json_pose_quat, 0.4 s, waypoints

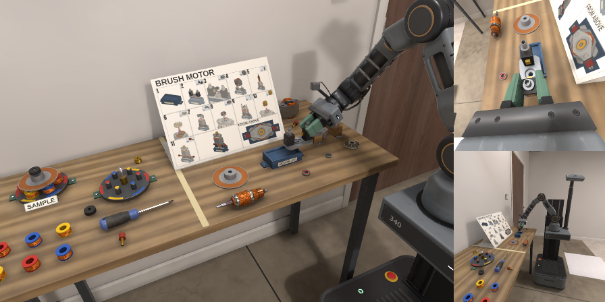R 213 -408 97, 86 2 -52, 1 -100 -1, 24. Base. Camera 777 345 634, -29 -78 -56, -92 39 -6
{"arm": {"position": [0.213, -0.408, 0.097], "rotation": [0.008, -0.871, -0.001, -0.491], "gripper": 0.024}, "base": [0.000, 0.000, 0.000]}

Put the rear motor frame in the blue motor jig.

{"arm": {"position": [0.235, -0.410, 0.094], "rotation": [0.011, -0.869, 0.000, -0.494], "gripper": 0.000}}
